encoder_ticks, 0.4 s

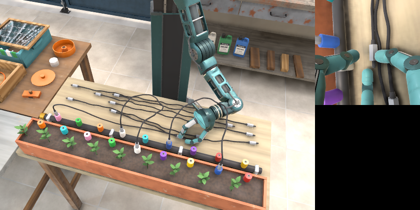R joints -36 26 40 -85 -100 -65, 501 34 23, 32 -69 -65, -28 59 -76, 28, tips 0 -23 153, 19 11 152, -19 11 152. Torso joints 715. Base. Camera 1106 -77 982, -63 0 -78, 0 100 0
1642,2343,2498,1079,914,1304,28,0,-23,153,19,11,152,-19,11,152,715,0,0,2048

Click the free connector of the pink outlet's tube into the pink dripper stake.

1607,2319,2536,1092,886,1298,30,0,-23,153,21,12,154,-19,11,152,715,0,0,2048
